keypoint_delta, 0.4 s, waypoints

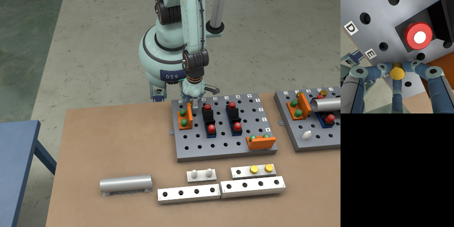R 69 904 709, 0 100 0, -81 0 -58, 22, tips 0 -19 146, 17 9 145, -17 10 145. Base. Camera 961, -2 81 59, 100 3 0

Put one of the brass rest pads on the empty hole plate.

R500503500504500503496500497t500497500i503501500m497501500 B500500500
